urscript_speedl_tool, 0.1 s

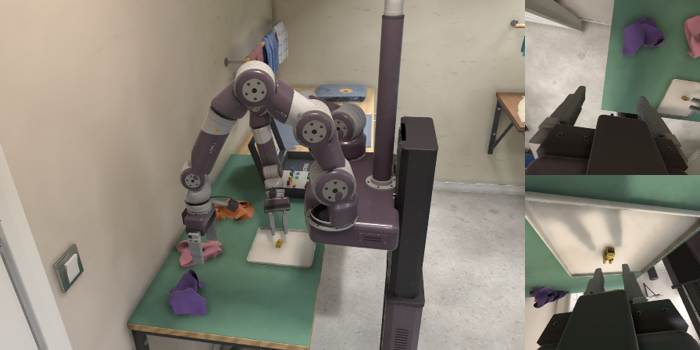R 6 980 1402, 6 80 -59, 100 0 9, 35. L -197 749 1013, 0 100 0, 24 0 97, 94. Base. Camera 1040, -3 47 88, 100 6 0

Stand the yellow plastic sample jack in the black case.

speedl(in_tool([0.006, 0.000, -0.006, 0.42, -0.14, 0.52]), a=5) # right
rq_move(160) # right
speedl(in_tool([0.000, 0.000, 0.000, 0.00, 0.00, 0.00]), a=5) # left
rq_move(0) # left
set_base([0.000, 0.000, 0.00])
